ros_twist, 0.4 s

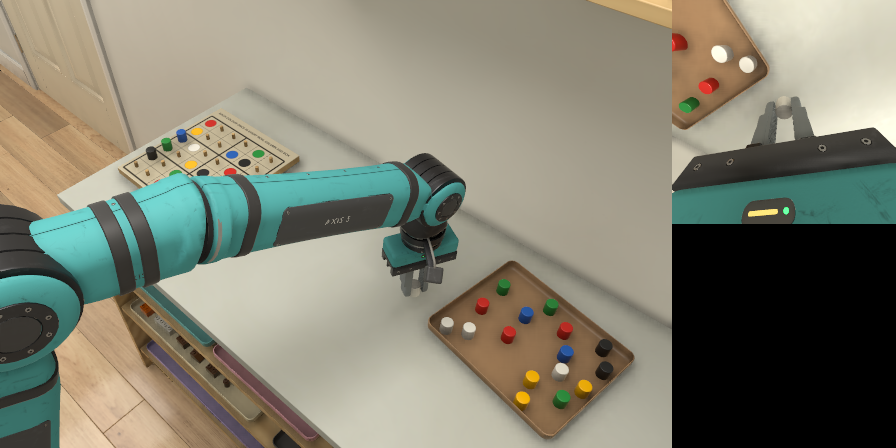R 759 94 80, 0 -1 -100, -99 14 -1, 20. Camera 364 -394 886, 31 61 -73, 89 -45 0

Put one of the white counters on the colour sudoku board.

twist: {linear: {x: -0.122, y: 0.212, z: -0.001}, angular: {x: 0.01, y: 0.01, z: 0.03}}
gripper: {position: 0.012}
